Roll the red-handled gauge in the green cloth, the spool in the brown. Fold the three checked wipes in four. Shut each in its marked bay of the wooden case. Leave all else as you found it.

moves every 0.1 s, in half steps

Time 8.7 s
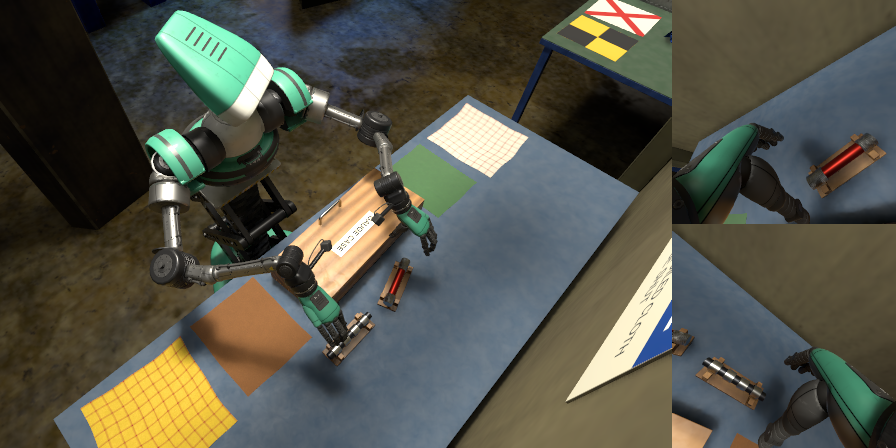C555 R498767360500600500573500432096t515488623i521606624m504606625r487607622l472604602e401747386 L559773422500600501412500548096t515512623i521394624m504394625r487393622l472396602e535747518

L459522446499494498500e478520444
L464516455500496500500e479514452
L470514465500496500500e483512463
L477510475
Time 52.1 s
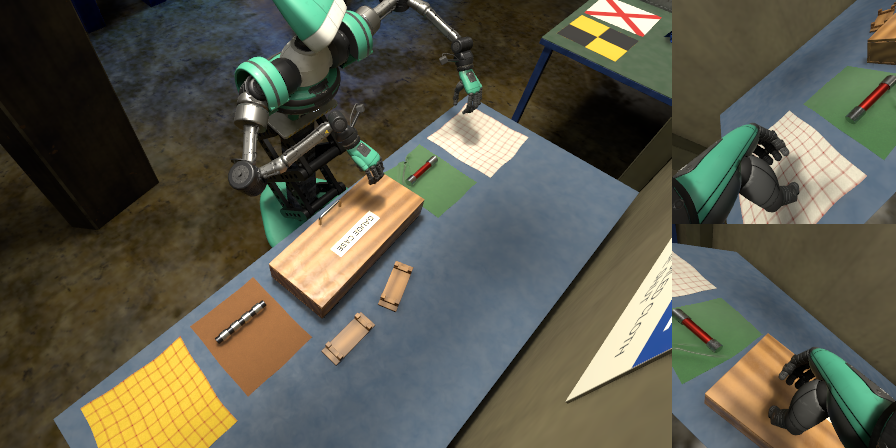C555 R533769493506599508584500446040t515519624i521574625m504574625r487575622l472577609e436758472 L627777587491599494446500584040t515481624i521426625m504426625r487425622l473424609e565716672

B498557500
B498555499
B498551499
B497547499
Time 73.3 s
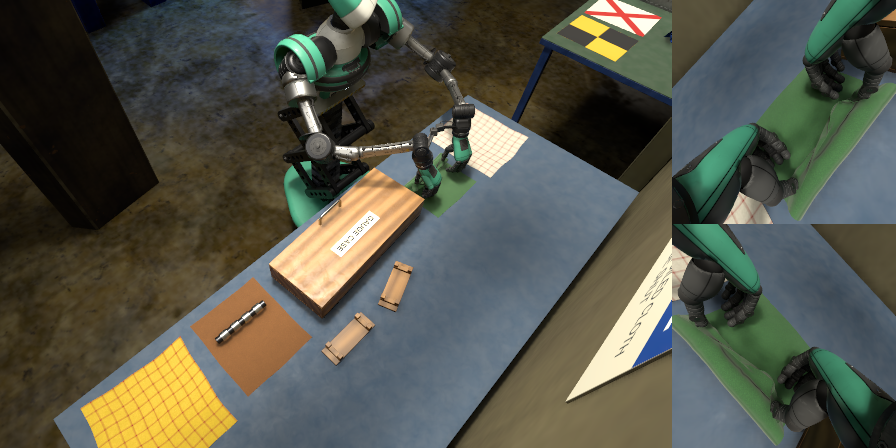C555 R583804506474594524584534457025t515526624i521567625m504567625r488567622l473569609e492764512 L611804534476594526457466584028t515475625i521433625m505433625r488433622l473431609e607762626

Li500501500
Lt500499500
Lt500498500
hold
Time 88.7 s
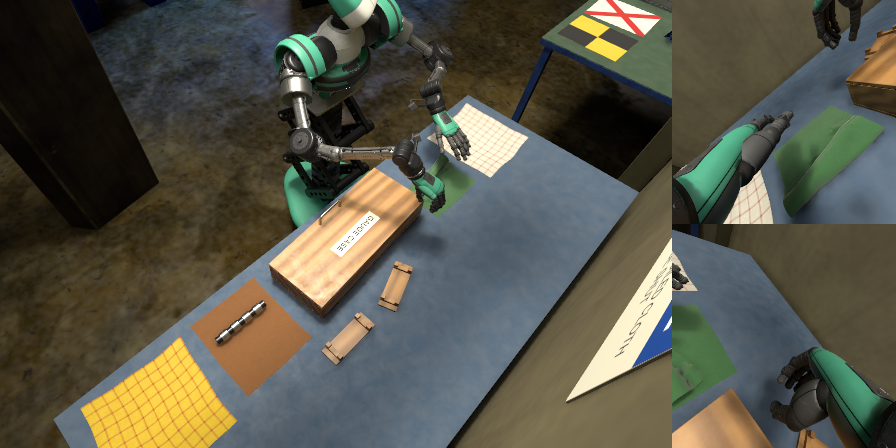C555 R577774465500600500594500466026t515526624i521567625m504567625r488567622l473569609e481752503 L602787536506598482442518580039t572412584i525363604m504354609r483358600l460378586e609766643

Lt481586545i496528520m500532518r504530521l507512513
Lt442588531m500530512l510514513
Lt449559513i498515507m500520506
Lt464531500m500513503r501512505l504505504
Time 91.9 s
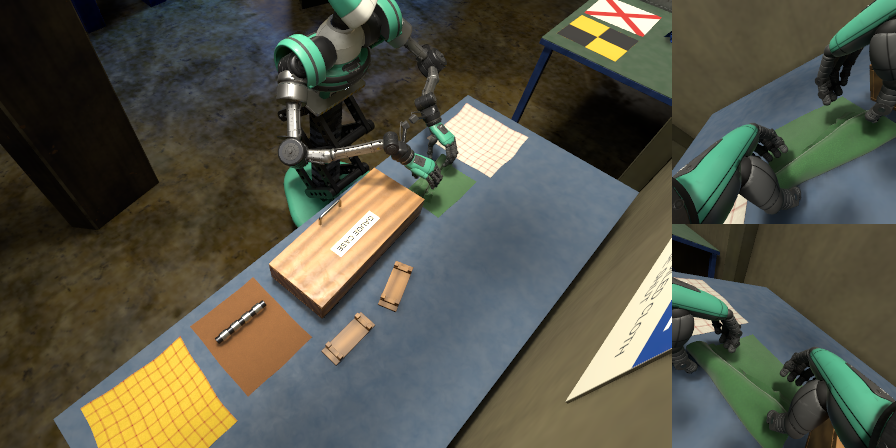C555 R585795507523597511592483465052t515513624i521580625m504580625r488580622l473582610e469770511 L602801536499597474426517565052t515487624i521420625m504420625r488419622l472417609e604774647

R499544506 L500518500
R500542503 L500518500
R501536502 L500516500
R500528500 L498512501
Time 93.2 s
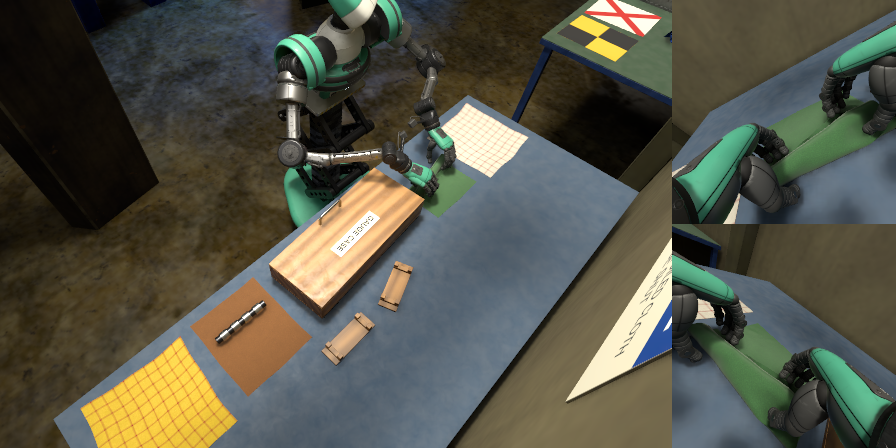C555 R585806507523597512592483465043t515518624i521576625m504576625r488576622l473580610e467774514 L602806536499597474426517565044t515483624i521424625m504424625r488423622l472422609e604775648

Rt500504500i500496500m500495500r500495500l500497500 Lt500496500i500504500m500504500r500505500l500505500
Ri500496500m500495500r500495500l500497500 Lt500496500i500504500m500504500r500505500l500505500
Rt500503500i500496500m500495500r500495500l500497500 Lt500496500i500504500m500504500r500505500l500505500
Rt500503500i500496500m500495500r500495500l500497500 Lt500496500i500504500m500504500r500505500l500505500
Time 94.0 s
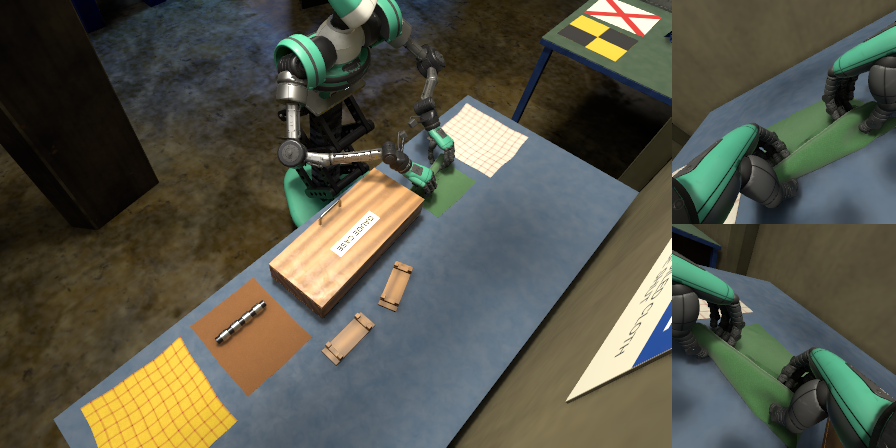C555 R585806507523597511592483465028t515523624i521568625m504565625r488564622l472572610e467774514 L602806536499597474426517565030t515476625i521430626m504432625r488435622l472434609e604775648

Ri500496500m500495500r500495500l500496500 Lt500495500m500505500r500505500l501505500
Rt500505500i500495500m500494500r500494500l500495500 Lt500494500i500501500m500505500r500505500l500505500
Rt500501500i500495500m500499499r500494500l500495500 Lt500498500m500506500r500506500l500505500
Ri500494500r500494500l500494500 Lm500506499r500506499l500505500
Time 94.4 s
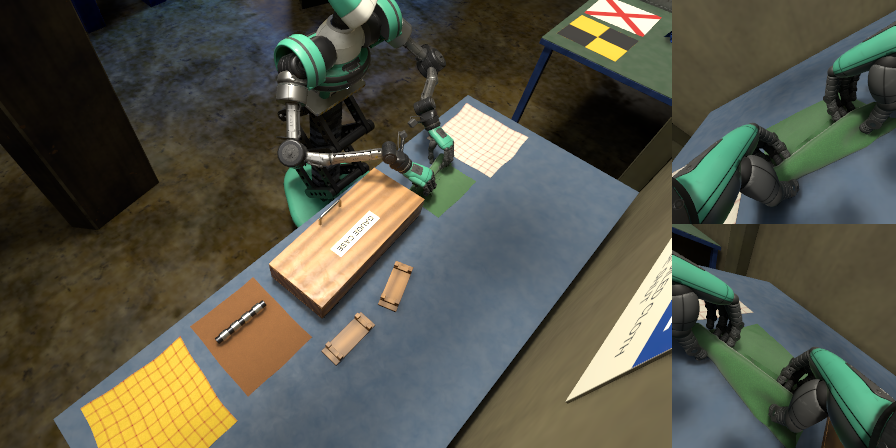C555 R585806507523597511592482465028t515521625i521565626m504563626r488558622l472566610e467774514 L602806536499597474426517565030t515478625i521432626m504434626r487438623l472440609e604775648

Ri500493499r500494499l500494500 Lt500489498i500505499m500503499r500502499l500499500
Ri500492499r500494499l500494500 Lt501480495i500509498m501504498
Rt500508499i500495499m500499500r500501499 Lt502472492i500512497m501506497
Rt500516497i499492497m500497499
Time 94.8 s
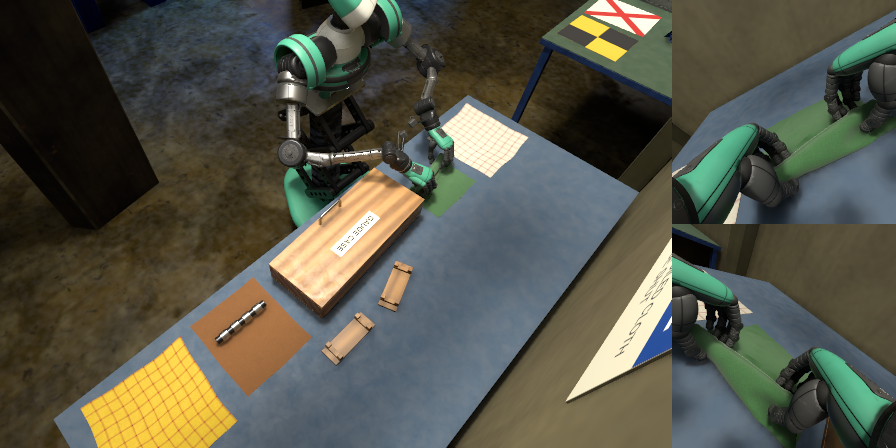C555 R585805507523597511592482465028t516521625i521564627m504563625r487555622l472559610e468774514 L602806537499597474426517565029t516477625i521432626m504434626r487438622l472438609e604775648

Rt501524494i499487495m500495498r500502500 Lt501476494i500511497
Rt501525493i499485495m500495498l500499500 Lt501476493i499512497
Lt501475493i499513497
Rt501522494
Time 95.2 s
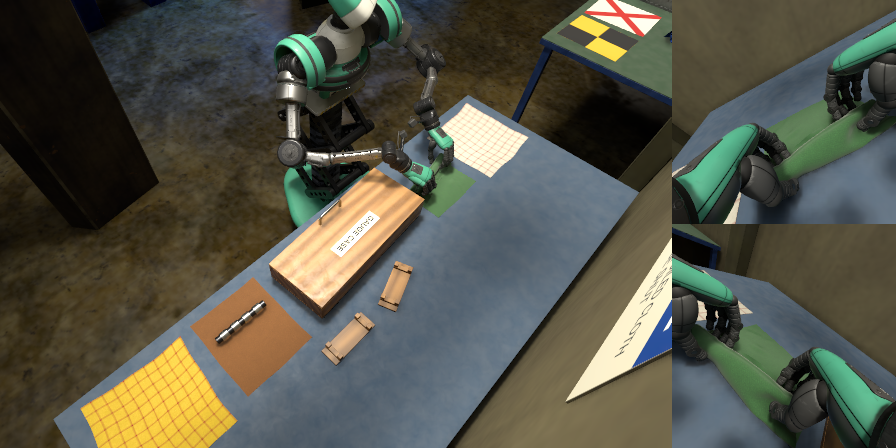C555 R585805507523597511592482464022t517526624i521564626m504562625r487557622l472558610e467774514 L602806537499597474426517565028t516476625i521431626m504434626r487438622l472438609e604775648

Rt500516497i500488497m501496499
R498510501501500502500t499508499i500493499m501498500
Rt498505499r500498499l500499500
Rm500497500r500497499l500498500 Li500514496r500502500
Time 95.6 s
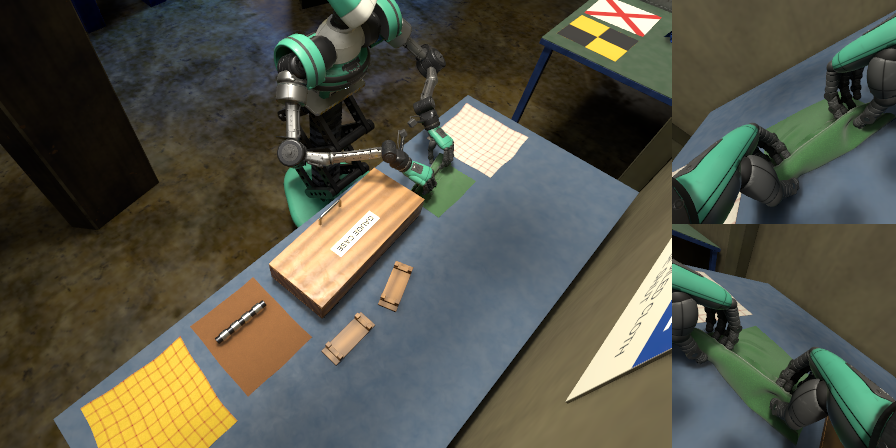C555 R585804507524596512592482464017t517529624i521560626m504562625r487557622l472558610e467774514 L602806537499597474426517565028t517476625i520431626m504434626r487438622l472438609e604775648

R500514500t498506499i500494499
hold
Rm500497499r501498500l500499500
Rt498508498i499494498m500496499l500499500
Lt501475492
Rr500498500
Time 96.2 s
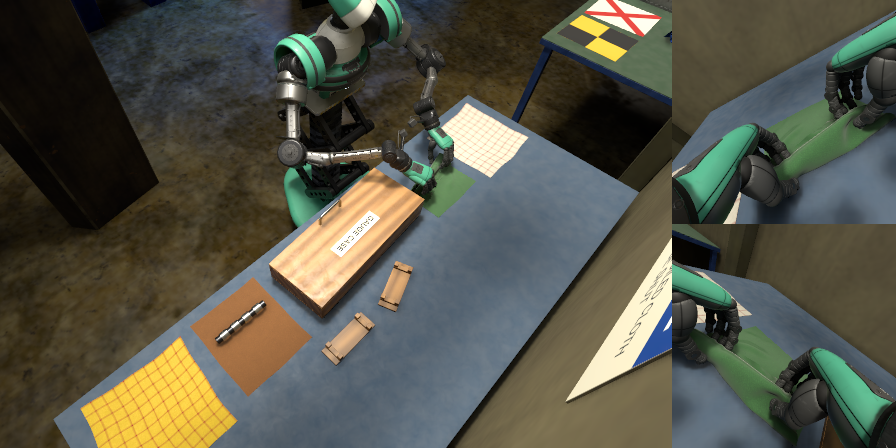C555 R585804507524596512592482464016t517528624i521559626m504561626r488555622l472556610e468774514 L602806537500597474426517565028t517476625i521432626m504434626r487438622l472438609e604775648

hold
hold
hold
hold
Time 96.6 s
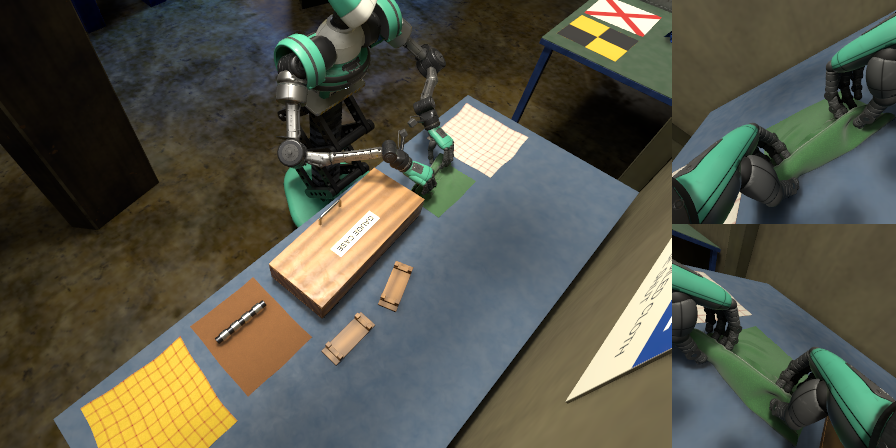C555 R585804507524596511592482464016t517528624i521559626m504561626r487554622l472555610e468774514 L602806537499597474426517565028t517476625i521431626m504434626r487438623l472438609e604775648

hold
hold
hold
hold
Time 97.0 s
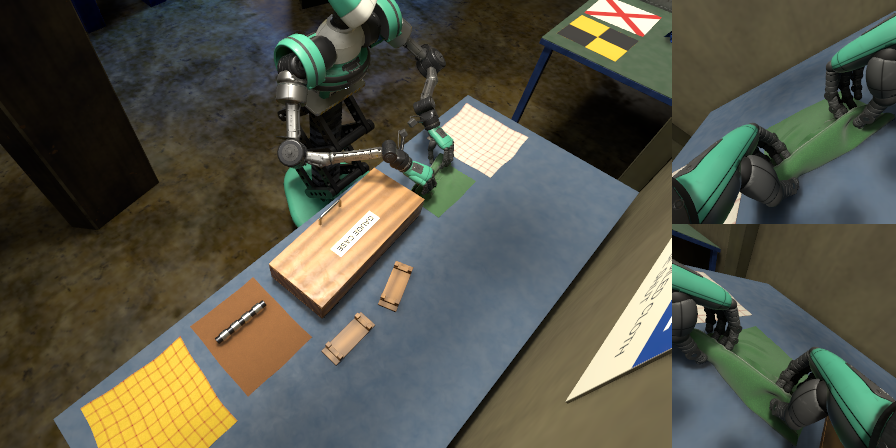C555 R585804507524596511592482465016t517528624i521559626m504561626r487554622l472555610e468774514 L602806537500597474426517565028t517475625i521431626m504434626r487438623l472438609e604775648

hold
hold
hold
hold
hold
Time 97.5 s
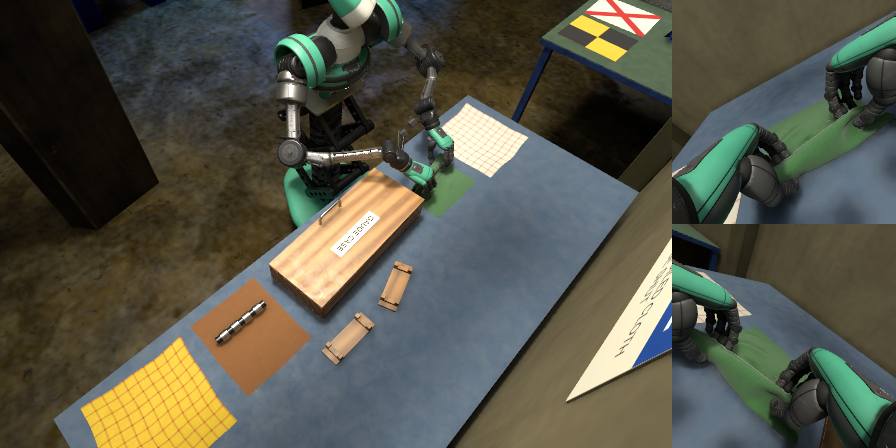C555 R585804507524596511592482465016t517529624i521559626m504561626r487554622l472555610e468774514 L602806537500597474426517565028t517475625i521431626m504434626r487438623l472438609e604775648

hold
hold
hold
hold
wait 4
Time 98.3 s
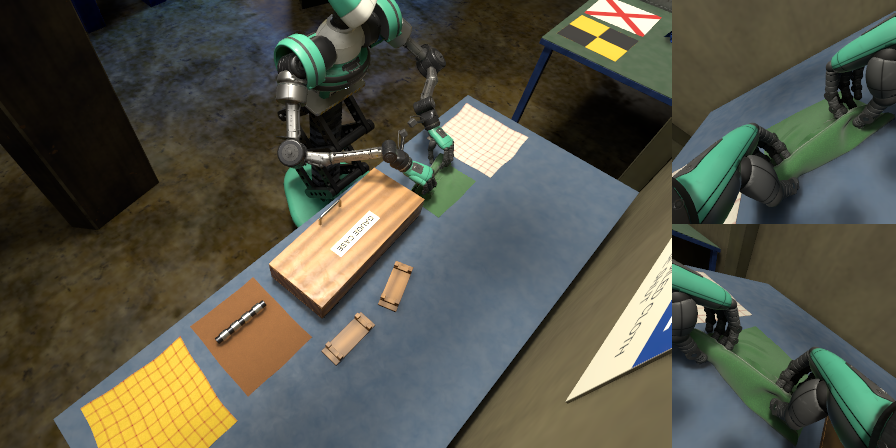C555 R585804507524596511592482465016t517529624i521559626m504561626r487554622l472555610e468774514 L602806537500597474426517565028t517475625i521431626m504434626r487438623l472438609e604775648

hold
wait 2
R497514500
Rt498505499i500498499m500500499r500502500l500503500 Lt500480494i500511497m500505498r500500499l500498500
R498512501t498497500i500508500m500508500r500512500l499509501 Lt499492498i500502499m500498500r500493499l500491500
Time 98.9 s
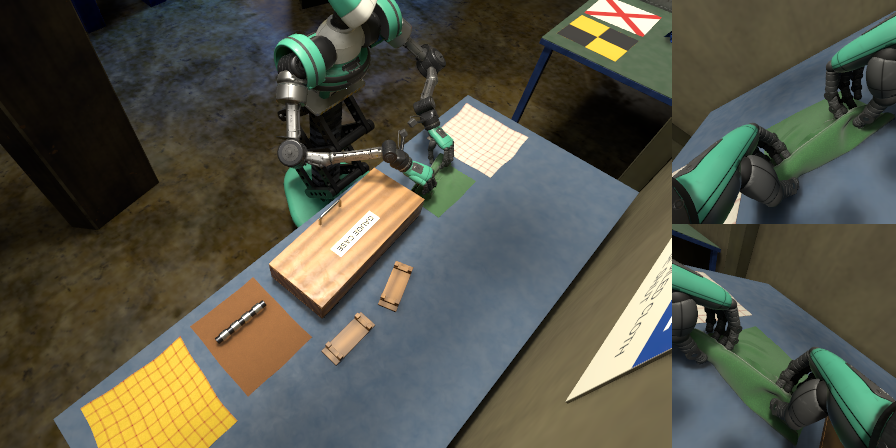C555 R585804507524597511592482465016t517529624i521559625m504561625r487555622l472557610e468774514 L602806537499597474426517565028t517475625i521431626m504433625r487438622l472437609e604775648

R498510501t498489500i500515500m500515500r500518500l499520500 Lt498504499i500494499m500492499r501491499l500488501
Rt498487500i500516500m500515500r500520500l500517500 Lt498508500i500493500m500491500r501490500l500488500
Rt499489500i500514500 Lt498510500i500494500m500491500r500490500l500490500
Rt500495500i500506500r500507499l501508499 Lt499506500m500496500
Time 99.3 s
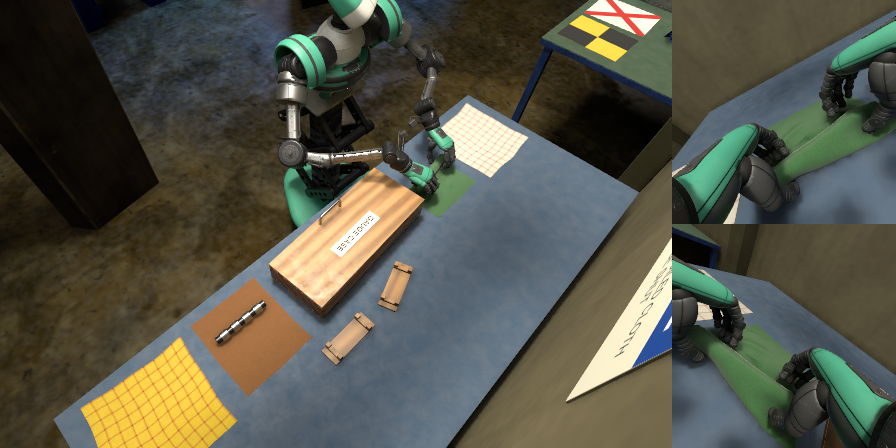C555 R585805507523597512592483464045t515516624i521577626m504577625r487576622l472575610e468774514 L602806536499597474426517565044t515482624i521424626m504424625r487425622l472423610e604775648

R498498501t500499500 Lt500502500i500499500m500499500r500496500
hold
hold
hold
R500502500501500502500 L500502500501500502500
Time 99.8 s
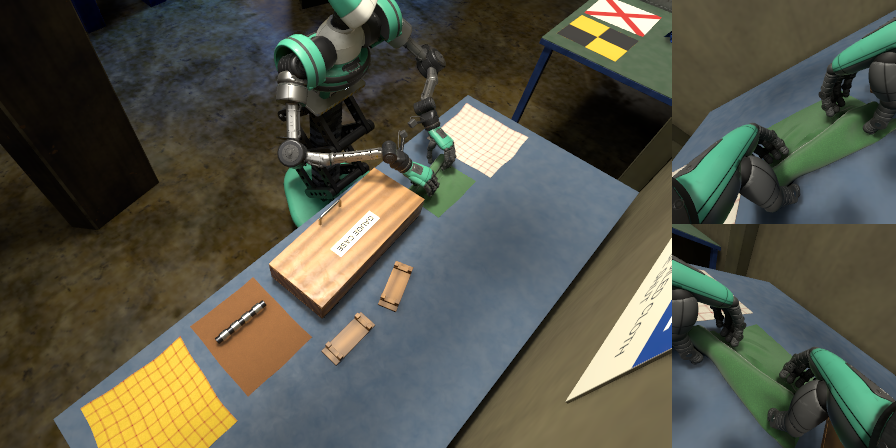C555 R585805507523597512592483464046t515516624i521578626m504577625r487578621l472580609e468774514 L602806536499597474426517565045t515483624i521423626m504423625r488423622l472421610e604775648

R500504500503500503500 L500502500503500503500
R500506500504500505500 L500502500504500505500
R500510500503500507500 L500504500505500506500
R502510499505500509500 L502506499505500509500
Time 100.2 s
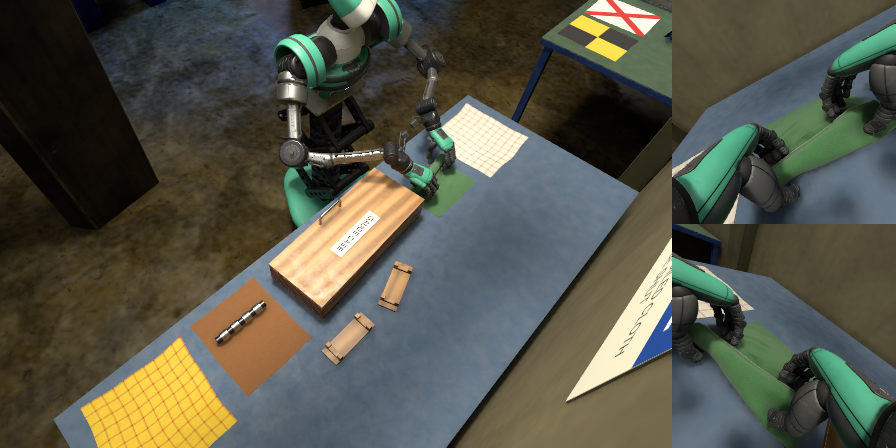C555 R584807507519597514592488464046t515516624i521578626m504577625r487578621l472580609e469774514 L602807536496597477425512565045t515483624i521423626m504424625r488423622l472421610e604775647

R503510500505500509500 L502506499505500509500
R501508502505500506500 L500504500505500506500
R500506500504500505500 L500502500504500505500
hold
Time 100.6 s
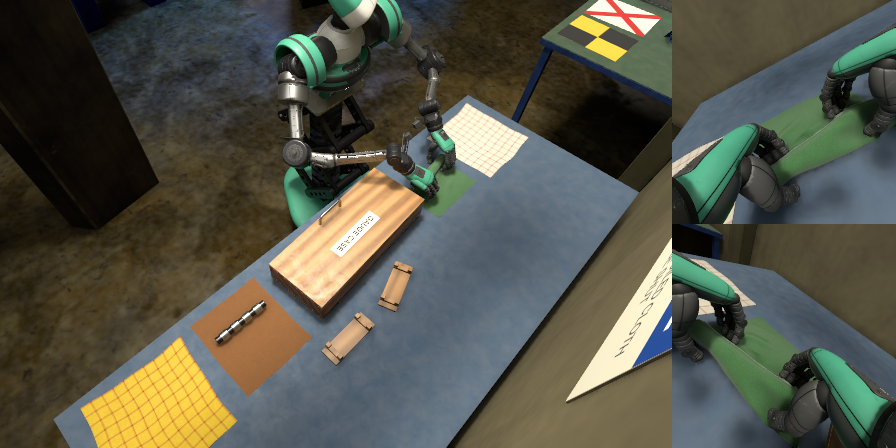C555 R585808507514597517593493464046t515516624i521578626m504577625r487578621l472580609e471773513 L602808536491597480425507566045t515483624i521423626m504424625r488423622l472421610e604774646

R500500500
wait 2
Rt500505500i500495500m500495500r500495500l500495500 Lt500494500i500506500m500505500r500505500l501503500
hold
Rt500505500i500495500m500495500l500495500 Lt500494500i500506500m500505500r500505500
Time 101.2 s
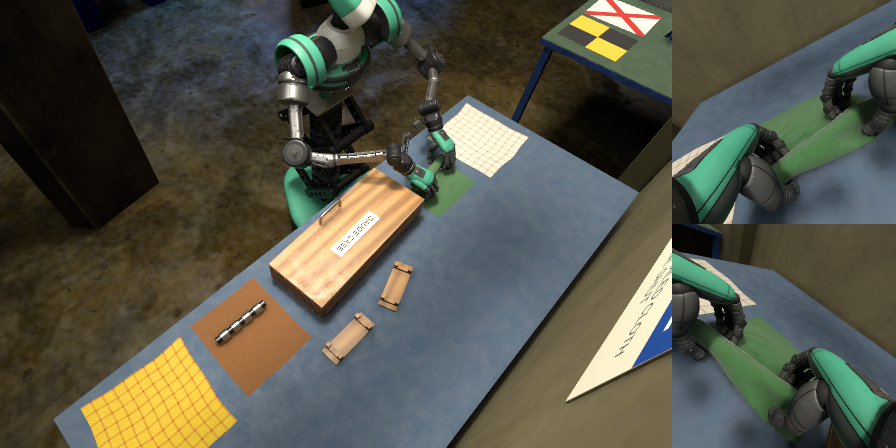C555 R585808507514597517593493464039t515520624i521574626m504574625r487574621l472576609e471773513 L602808536491597480425507566037t515479624i521428626m504427625r488427622l473423610e604774646

Rt500504500i500494500m500495500r500495500l500495500 Lt500495500i500506500m500505500r500505500l500503500
Rt500503500i500494500m500495500l500495500 Lt500496500i500507500m500505500r500505500
Rt500503500i500494500m500495500r500496500l501495500 Lt500496500i500507500m500505500r500505500l500503500
Rt500503500i500494500m500495500r500495500l501495500 Lt500494500i500509499m500505500r500505500l500503500
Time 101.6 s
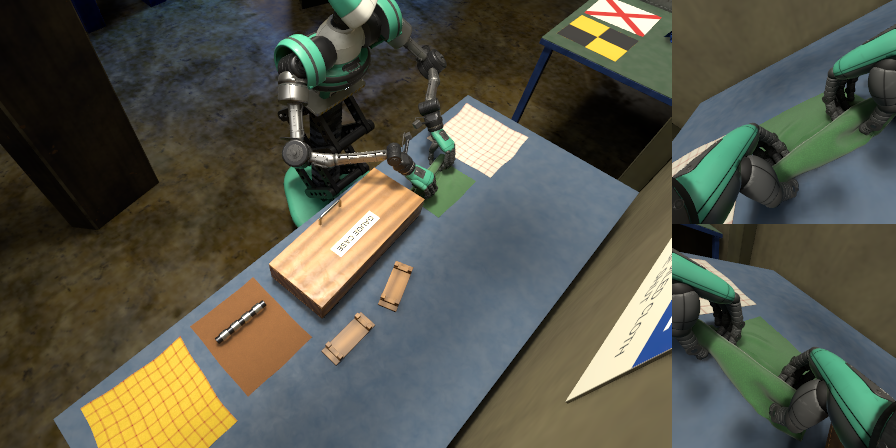C555 R585808507514597517593493464031t515523624i521569626m504568625r487569621l472571609e471773513 L602808536491597480425507566031t515477625i521431627m504433625r488432622l473426610e604774646

Rt500504500i500493499m500495500l500495500 L498500501t500496500i500504499m500505500r500505500l500503500
Rt500505500i500492499m500495500r500496500l500495500 Lt500498499m500505500r500505500l500504500
Rt500501500i500496499m500495500r500495500l500495500 Lm500506500r500505500l500504500
Rm500494499l500495500 Lm500507499r500505500l500505500
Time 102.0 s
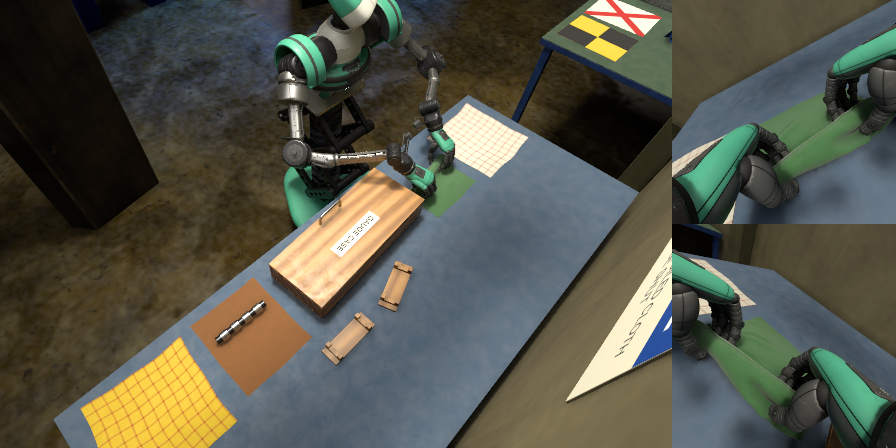C555 R585808507514597517593493464029t515521625i521567626m504564626r487564621l472565609e471773513 L602808536491597480425507566030t515479625i521432626m504436626r488438622l472430610e604774646

Rm500494499r500495500l500495500 Lm500507499r500505500l500505499
Rm500494499r500495500l500495500 Li500503499m500503498r500503500l500507499
Rt500505499m500499499 Lt501488498i500506498m500504498l500507500
Rt500513498i500495499m500497499l500499500 Lt501480496i500510497m500506497
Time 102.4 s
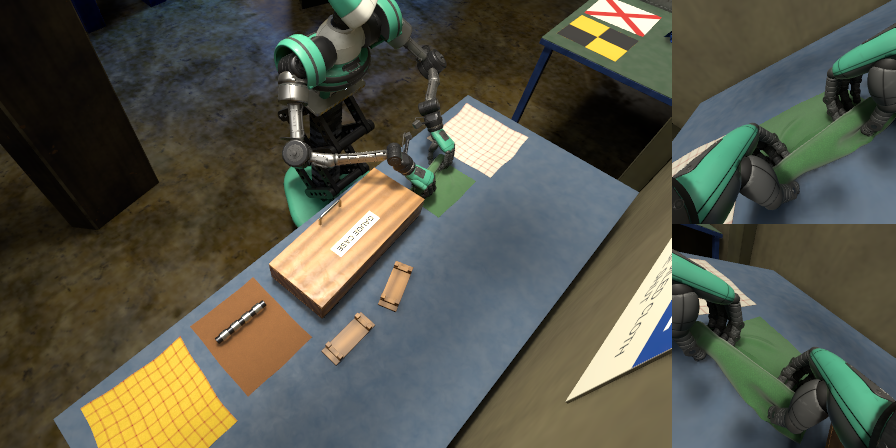C555 R585808507514597517593493464029t515519625i521565626m504562626r487558621l472559609e471773513 L602808536491597480425507566029t515480625i521433626m504438626r487441622l472438609e604774646

Rt501520496i500491498m500495498 Lt500497500i500506500m500506500r500507499
Rt501525493i500488496m500493497 Lt500493499i500502500m500502499r500501499
Rt501525494i499487496r500499500 Lt501485497i500507498m501505498r500501499
Rm501492497 Lt501474494i500511497m501507497r500501499l500502500
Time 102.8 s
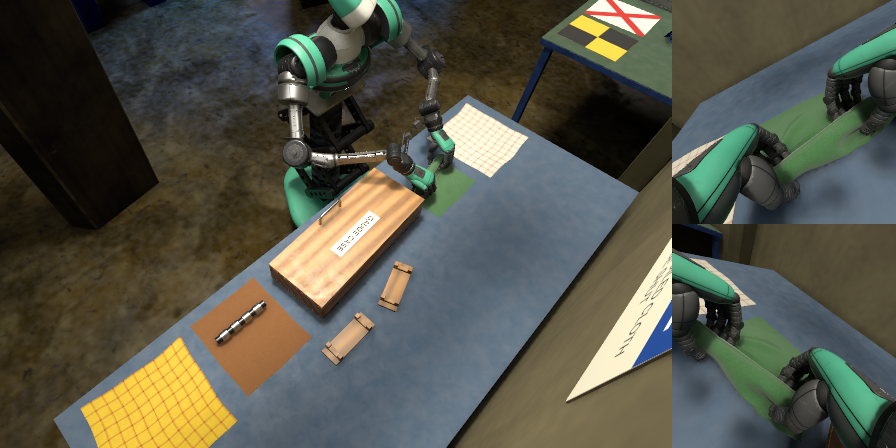C555 R585808507514597517593493464028t515522625i521566626m503563626r487558622l472559609e471773513 L602808536491597480425507566029t516480625i521434626m504438626r487442622l472440609e604774646

Lt501473493i499513496m501509497
Rr501498500l500499500
Ri500486496
hold
hold
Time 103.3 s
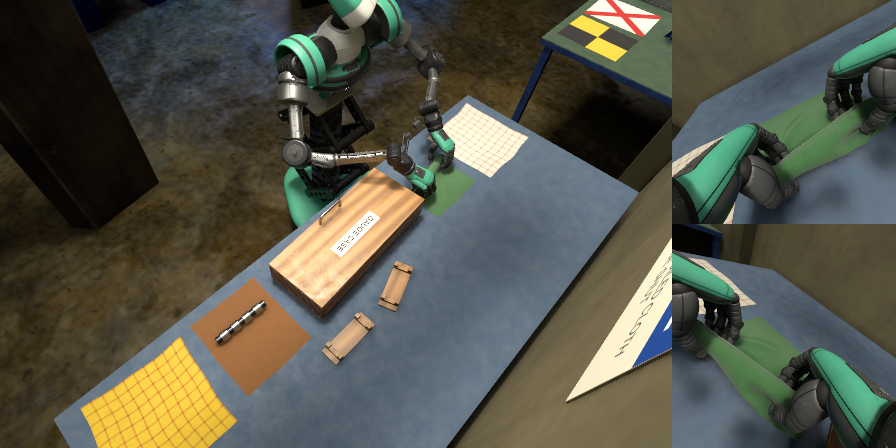C555 R585808507514597517593493464028t516522625i521566626m504563626r488558622l472558609e471773513 L602808536491597480425507566027t516478625i520434626m504438626r487442622l472442609e604774646

Rm500491497
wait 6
R500498500501500502500 L500498500501502502500
R500496500503502503500 L502496499503502503500
R502494499504504505500t501524494 L505494496502504506500
R502490499505504509500 L506492495505504509500
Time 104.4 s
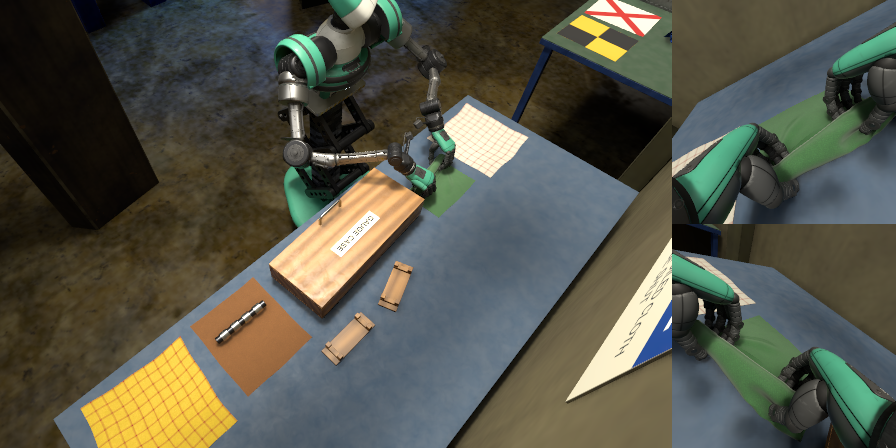C555 R585808507512597519592496462028t516522625i521566626m504563626r488558622l472558609e472773513 L602808536489598481426504567026t516478625i520434626m504438626r487443622l472442609e604774645

R502488499507506512500 L509490495506506511500
R502488499509506514500 L509488492509506511500
R503488497509508514500 L509488492510508512500
R503488497510506512500 L509488492509508514500
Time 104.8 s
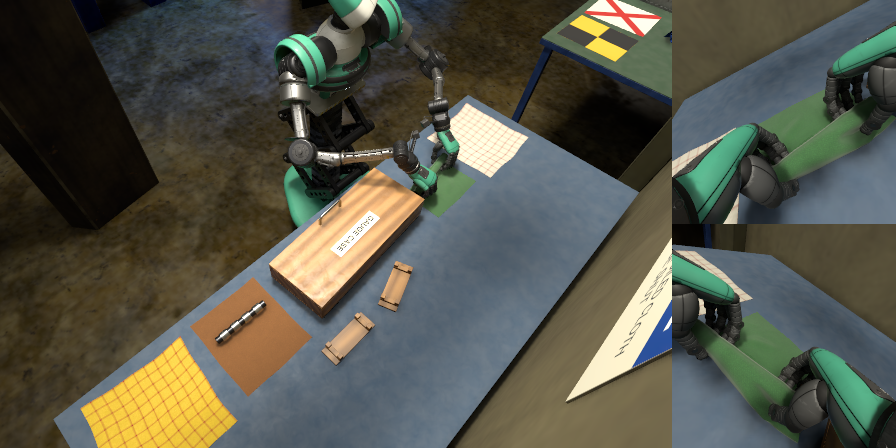C555 R585806507504597524591506458028t516522625i521566626m504563626r488558622l472558609e477771513 L604806535480597487429495570026t516477625i520434626m504438626r487443622l472442609e605772642

R503490497510506512500 L508490494509506514500
R502492499510506512500 L507492492510506512500
R502494499510504512500 L507492492511506514500
R502496499511504514500 L505492493511506514500
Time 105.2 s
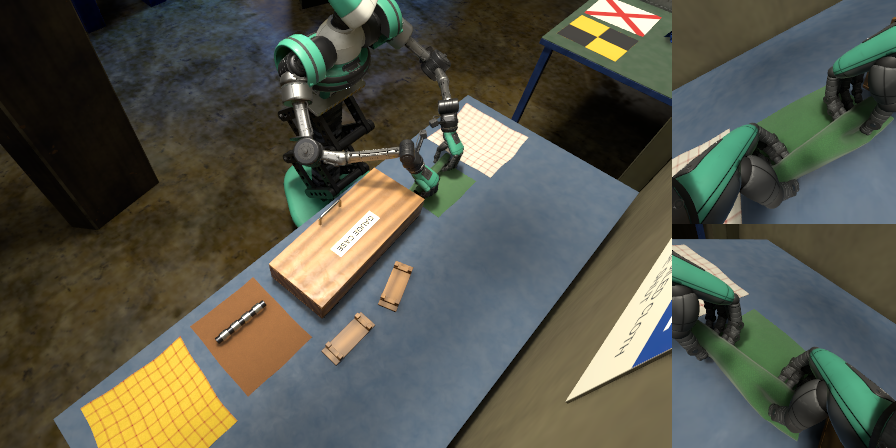C555 R585805506497595531588517455028t516522625i521566626m503563627r488558623l472558609e482769512 L605805534470595495433483572026t516477625i520434626m504438626r487443622l472442609e606770638

R503494497511504514500r500495498 L506494495511504514500
R503494497511504514500t501525493 L506494495510504512500i500513496e506484475
R502494499510504512500 L507496492510506512500
R502496499510504512500 L507494492513506513500
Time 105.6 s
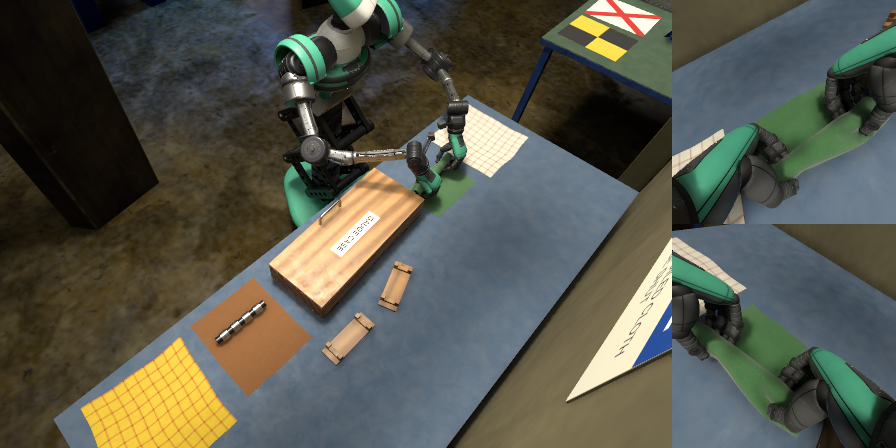C555 R585805506489591539584530454028t518522625i521566626m503563627r487557622l472558609e488767512 L607804533461592504437471572025t516476625i520434626m504439626r487442622l472442609e607767633

R503494497510504512500 L507494492513504513500
R502494499511504514500m501490496 L505494493511504514500
R502496499511504514500 L506496495510506512500
R502496499512504511500 L506496495510506512500
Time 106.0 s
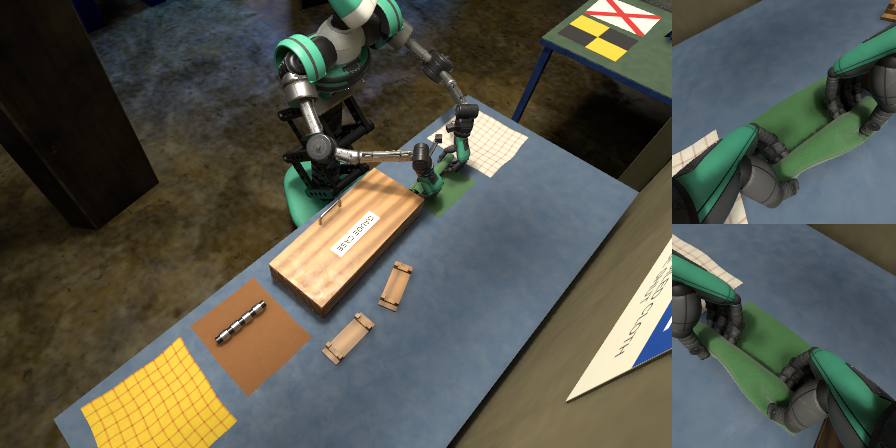C555 R585804506481587546579541455028t518522625i521566626m504563627r487556622l472558609e493765513 L608803532453587513443459571025t516476625i520434626m504439626r487442622l472442609e606765626

R502496499510506512500i499485496 L505494493511506514500
R502494499511506514500 L505494493511504514500
R502496499511504514500l500499500 L505494493510504512500
R502494499510504512500 L505496493510504512500
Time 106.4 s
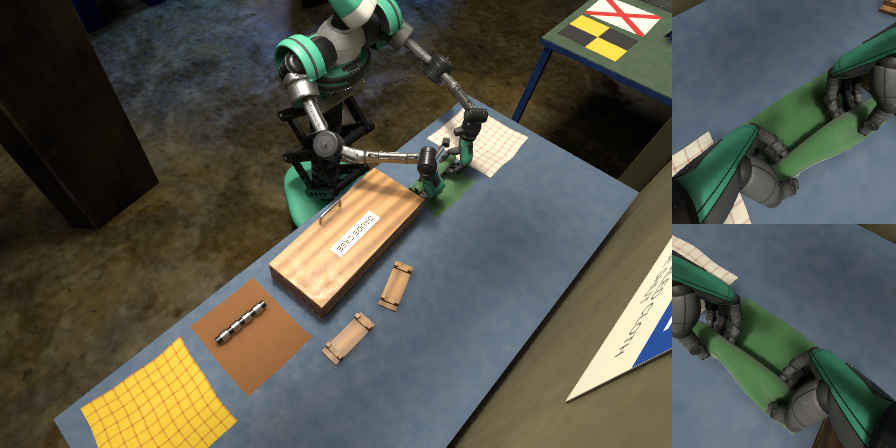C555 R586803505476580554573552456027t518524625i521566626m504565627r487555621l472558609e499762514 L609803530445581521450448569024t516476624i520434626m504439626r487443622l472442609e605762620

R501496502509504511500 L505494493510506512500
R503496500508504509500 L503496495509504511500
R502498499506502508500 L502496496505502506500
R500496500504500505500 L500496497503502503500
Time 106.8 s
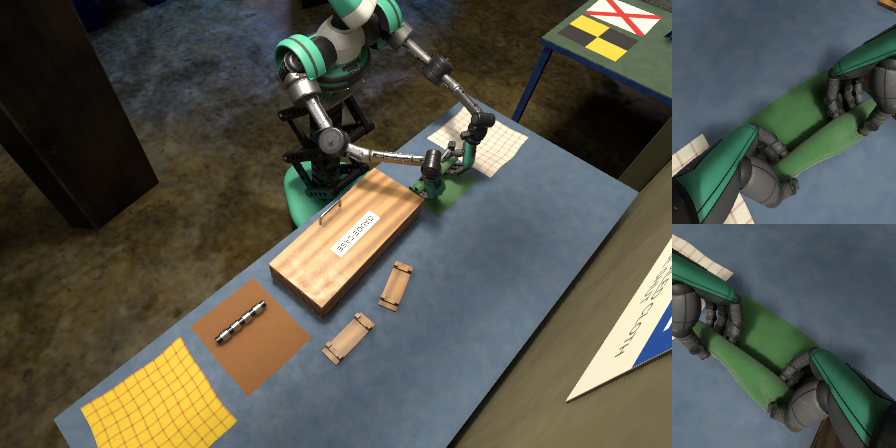C555 R586803505472575559568560457027t518524625i520566626m504565627r487555621l472557609e504759515 L610802530440575528456440567024t516476624i520434626m504439626r487443622l472442609e603758613

L500496500501502502500
R500496503500500500500
R501498502
hold
hold
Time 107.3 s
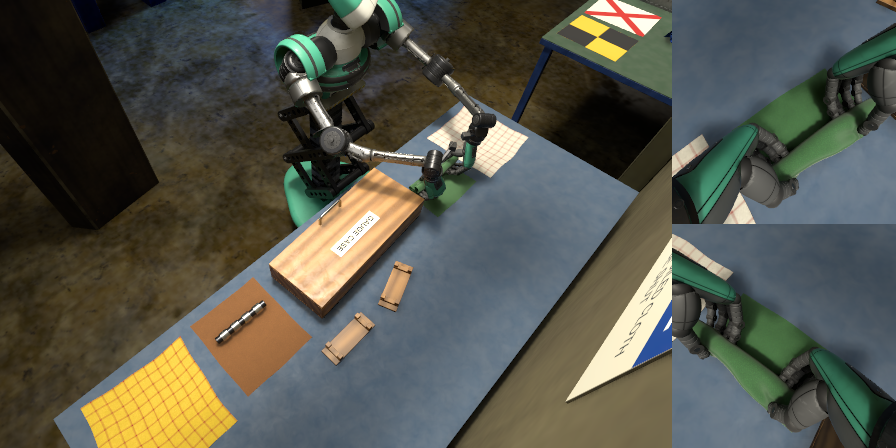C555 R586802505471575560567561457027t518524625i520566626m504565627r487555621l472557609e504759515 L610802530440574529457439567024t516476624i520434626m504439626r487443622l472442609e603758613

hold
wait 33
R500500500
R500502500 L499502498
R500504500 L500504497
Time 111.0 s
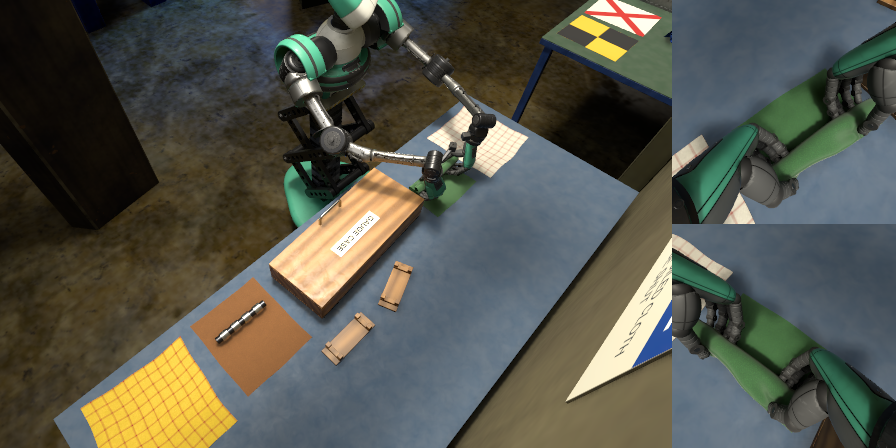C555 R586803505471575560567560457027t518524625i521566626m504565627r487555621l472557609e504759515 L610802529440574529457439567024t516476624i520434626m504439626r487443622l472442609e603758613

R500506500 L502506499
R502508499 L502506499
R502508499 L500508500
R500506500496500495500 L500506500497500497500
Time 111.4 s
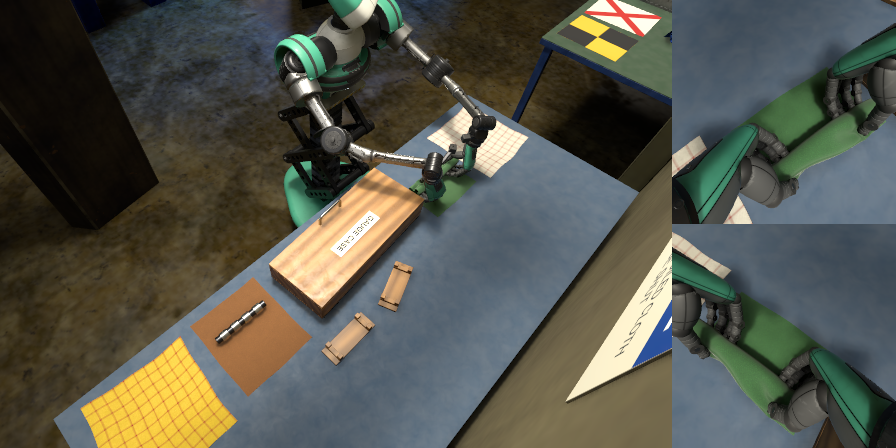C555 R586805505471575560567560457027t518524625i521566626m504565627r487555621l472557609e505759516 L610804529440574529457440567024t516475624i520434626m504439626r487443622l472442609e602758612

R498504501492500493500e481506492 L498504501494500492500
R497504503491500492500t499522495i500486496 L497502503490500490500
R498502504490500490500t498518496i500488497m501490496 L497502503490500490500
R498502504492500491500 L497502503491500492500
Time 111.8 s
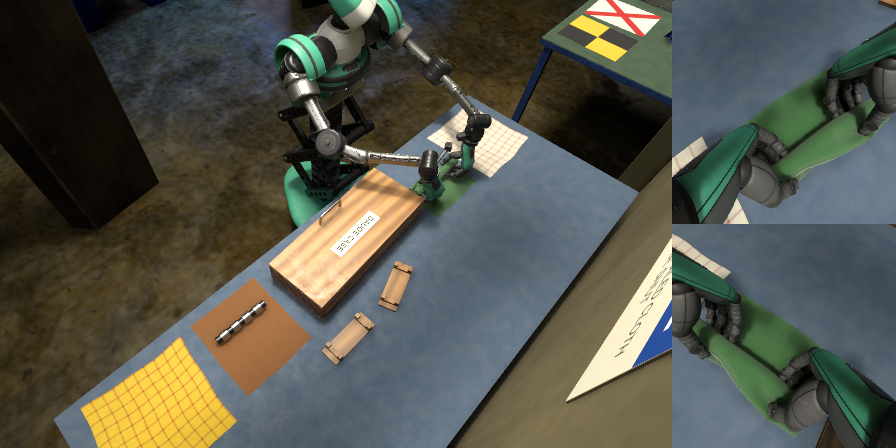C555 R586806505476580555571553453027t518523625i521566626m504565627r487555621l472557609e500761514 L610806529445580524453447571024t516476624i520434626m504439626r487443622l472442609e603761616

R500500503495500494500t498520495i500487496m500489496l500499500 L498500501493500495500
R498498501497500497500t499522494i500486496m500489496
Rt499524494i499485496m500488496
Rt499525493
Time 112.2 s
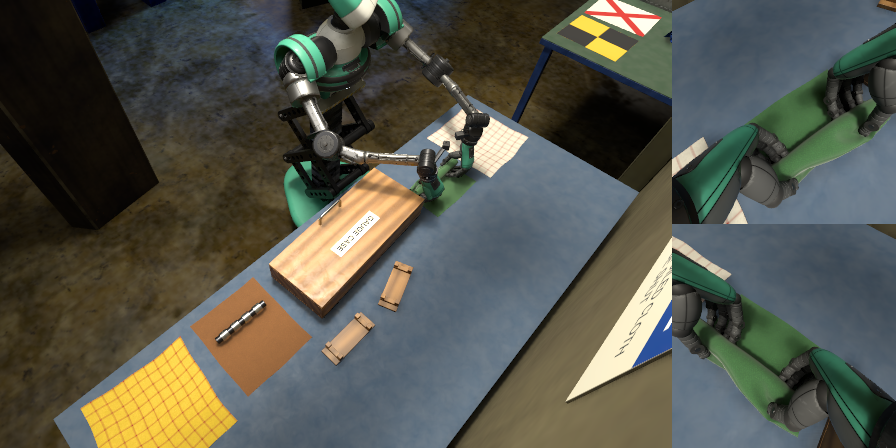C555 R586806505478582553572551452027t518523625i521566626m503564627r487554621l472556609e498763514 L610806529446581522452449572024t516475624i520434626m504439626r487443622l472442609e604762618

hold
Rt499522494i500486496m501489496
Rt498519495i500488496
Rt498520495i500487496
Rt499522494i500486496
